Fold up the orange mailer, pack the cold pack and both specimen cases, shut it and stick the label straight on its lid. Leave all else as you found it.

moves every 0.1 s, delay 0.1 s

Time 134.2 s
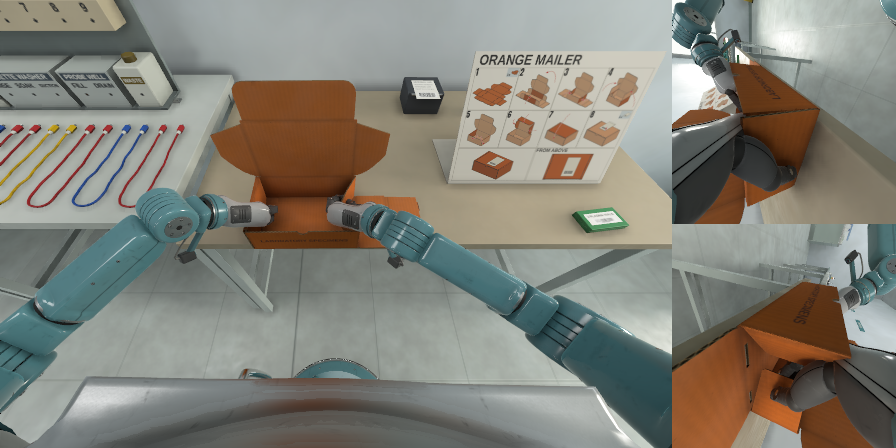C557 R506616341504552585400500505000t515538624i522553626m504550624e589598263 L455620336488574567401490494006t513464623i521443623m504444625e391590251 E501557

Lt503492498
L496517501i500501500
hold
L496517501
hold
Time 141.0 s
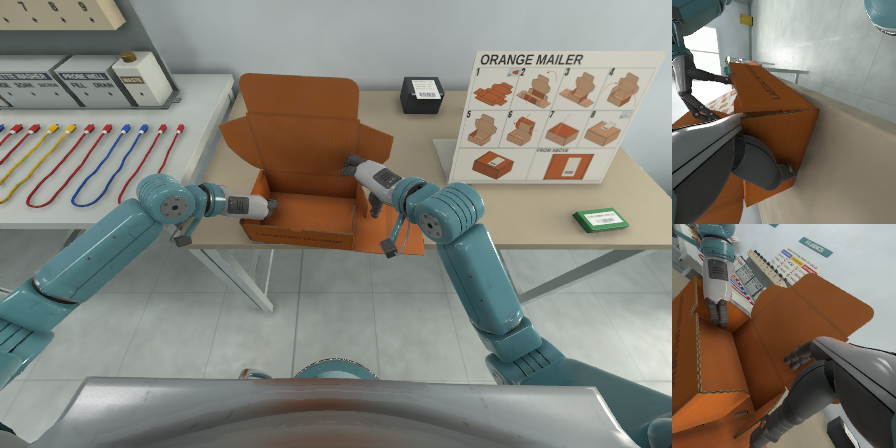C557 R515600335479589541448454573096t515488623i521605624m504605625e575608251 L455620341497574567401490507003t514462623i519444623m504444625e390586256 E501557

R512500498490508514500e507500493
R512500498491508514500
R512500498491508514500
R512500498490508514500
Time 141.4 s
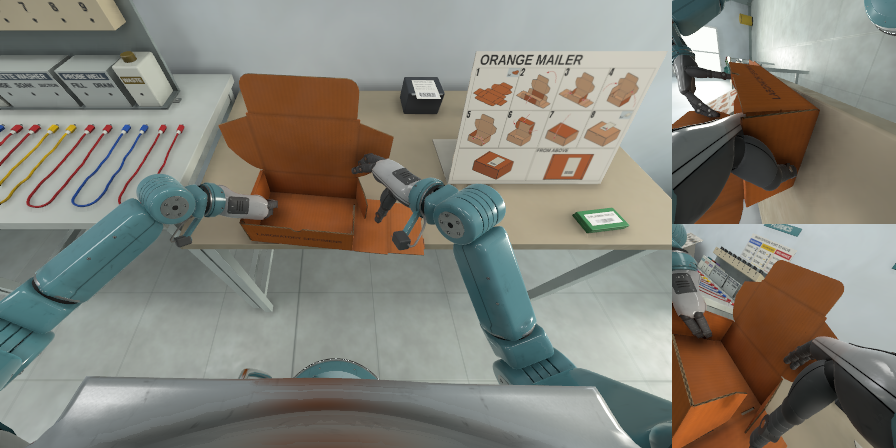C557 R519600333464588532467456584096t515488623i521605624m504605625e576609247 L455620341497574567401490507003t514462623i519444623m504444625e390586256 E501557

R512500498490508514500
R511501497490508514500e500503490
R511500497490508514500e509500492
R512500498490508514500e509500492
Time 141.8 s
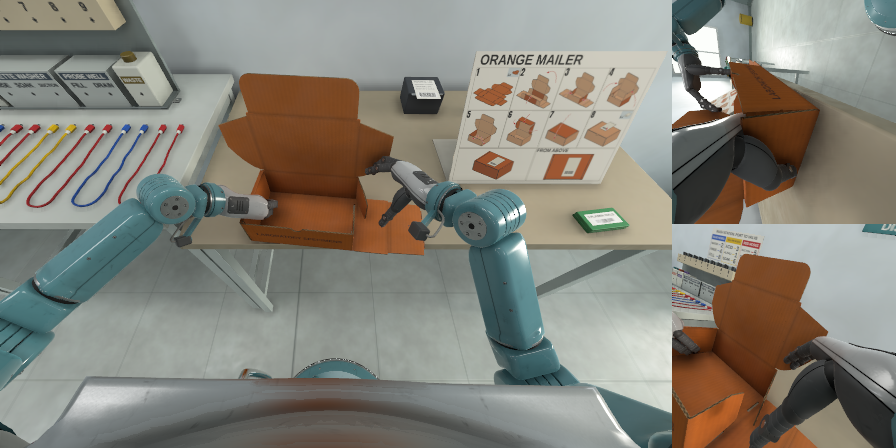C557 R524599331449583524487465593096t515488623i521605624m504605625e577609243 L455620341497574567401490507003t514462623i519444623m504444625e390586256 E501557

R512500498491508514500 L499511500503501500500
R511501497491508514500
R511502497490508514500
R512502497490508514500e500502490
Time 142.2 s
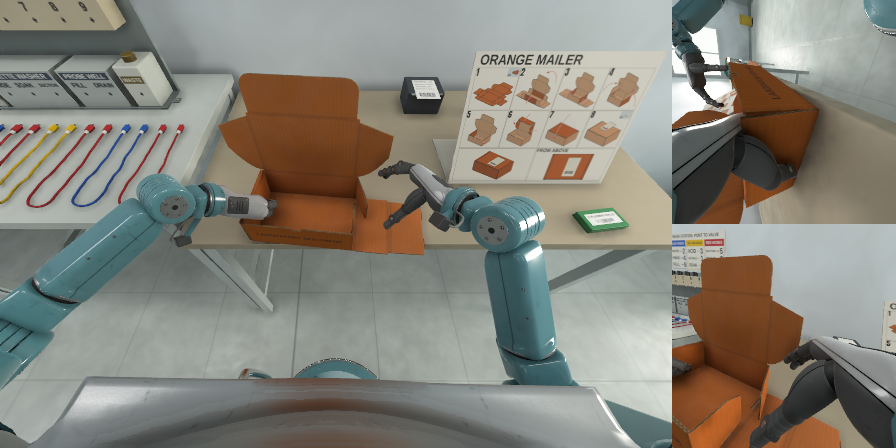C557 R529599329435573520504477597096t515488623i521605624m504605625e577610238 L455620341497574567401489507003t514462623i519444623m504444625e390586257 E501557

R511501497490508515500e509499490
R511501497490508515500e508499490
R510513498493506510500
R507533500497502504500
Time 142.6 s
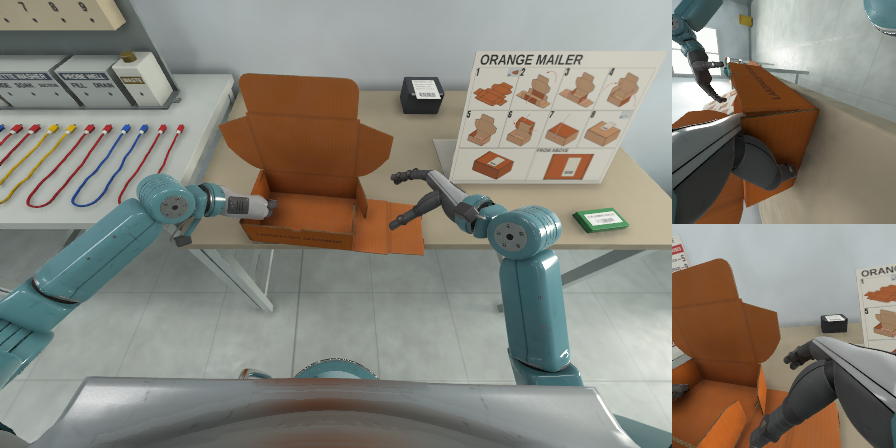C557 R533600328423561519518493598096t515488623i521605624m504605625e579610233 L455620341497574567401489507003t514462623i519444623m504444625e390586257 E501557

R500540502
R490533502
R478520503e488503497
R467508505e490502506
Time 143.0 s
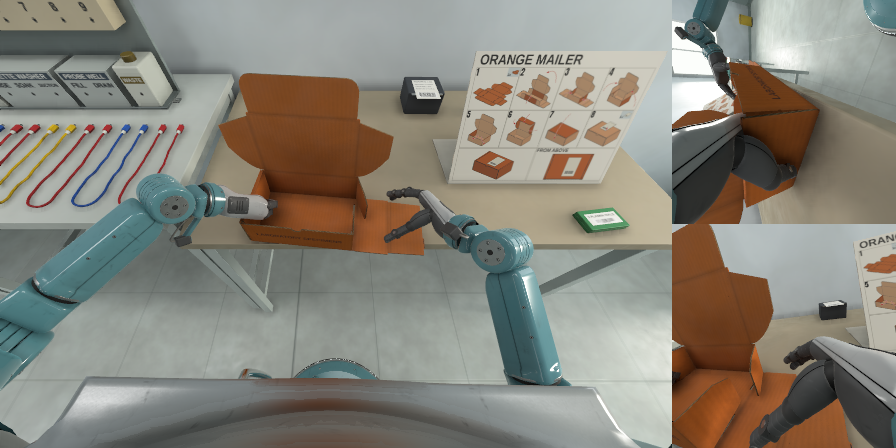C557 R529614328423561518518493598096t515488623i521605624m504605625e576611228 L455620341497574567401489507003t514462623i519444623m504444625e390586257 E501557

R462502506e494501512
R463500505e496500514
R474501503e498500510
R488500502e499500505
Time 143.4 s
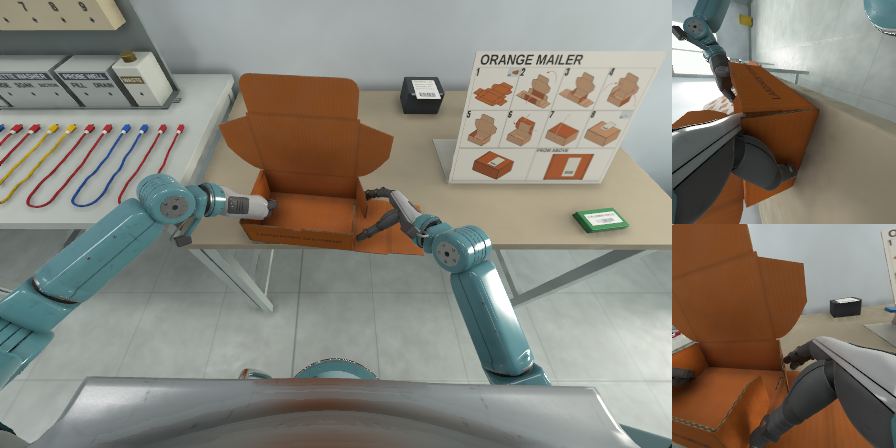C557 R515614330423561519518493598096t514488623i521605624m504605625e574611233 L455620341497574567401489507003t514462623i519444623m504444625e390586257 E501557

hold
Rt502501500
hold
hold
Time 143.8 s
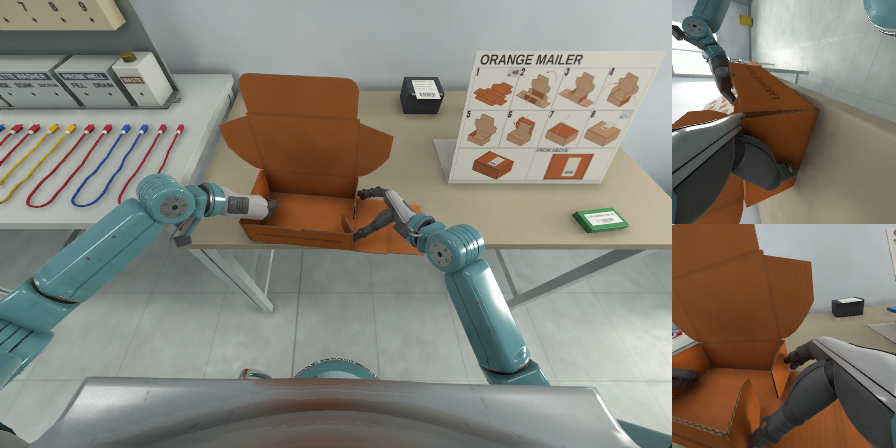C557 R514614330423561518518493598096t514489623i521605624m504605625e574611234 L454620341497574567401489507003t514462623i519444623m504444625e390586257 E501557

hold
hold
R486501503t502500501e498500506
R473501504e496500513
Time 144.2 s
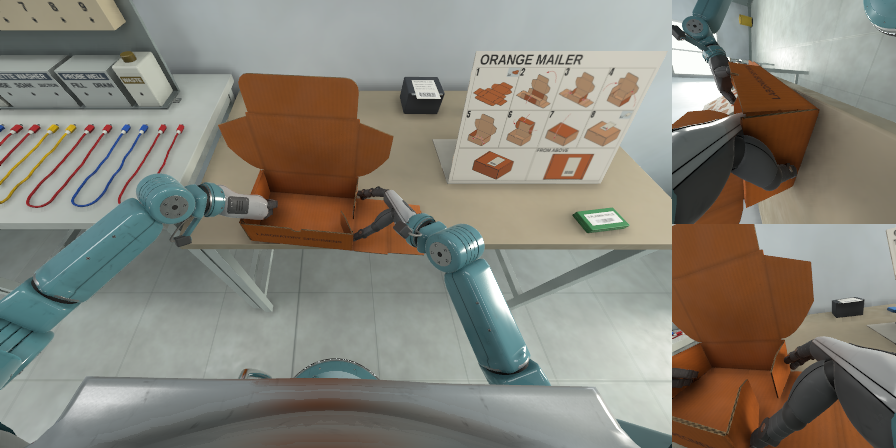C557 R513614331423561519518493598096t514489623i520605624m504605625e574611235 L454620341497574567401489507003t514462623i519444623m504444625e390586257 E501557

R469501504i502500500e494500514
R472500504t503499500e493499513
R479500503i501500500e494499511
R485501502t501499499i500499500e496500507
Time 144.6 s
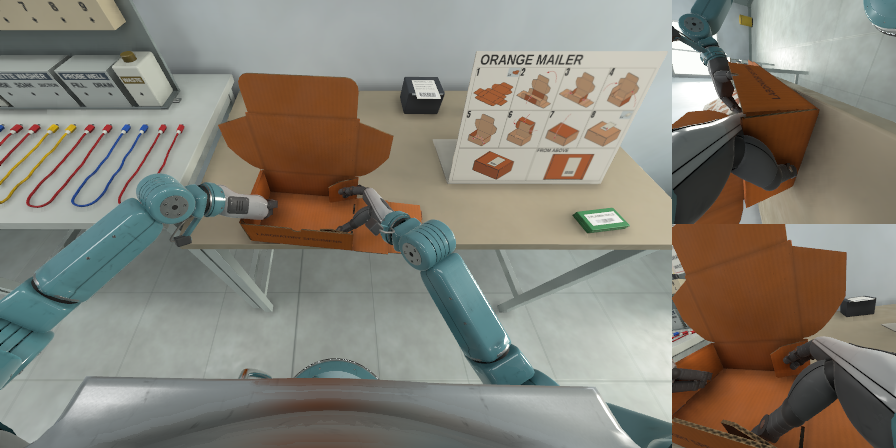C557 R501614332423561519518493598096t517490624i522604625m504605625e572611240 L455620341497574567401490507003t514462623i519444623m504444625e390586257 E501557

R492501502t500498499i500498500e498500504
Ri500499500
R499501501t501498499i500502500
Rt500499499
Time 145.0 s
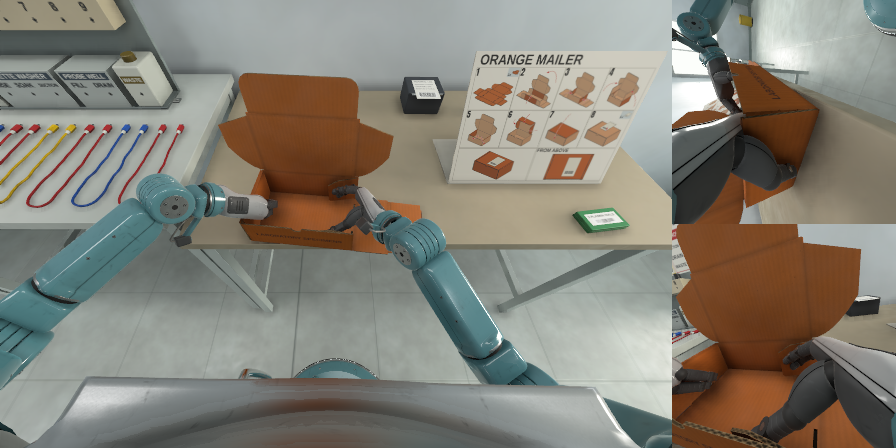C557 R500614332423561519518493598096t517489623i522603625m504605626e571611241 L455620341497574567401490507003t514462623i519444623m504444625e390586257 E501557

Rt500500499
Rt501502500i499500500
Rt502504501
hold
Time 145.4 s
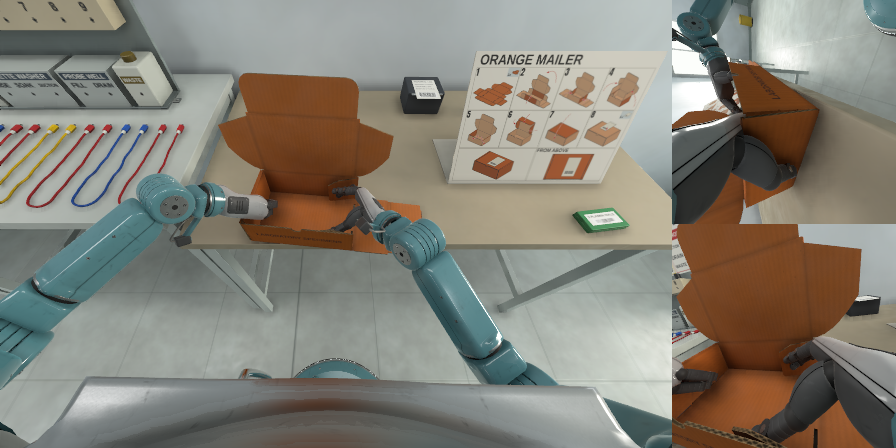C557 R499614332423561519518493598096t518492623i521605625m504605626e571611241 L455620341497574567401489507003t514462623i519444623m504444625e390586257 E501557

Rt500502501
R499502502t498501500
Rm501501499
Rt498500500
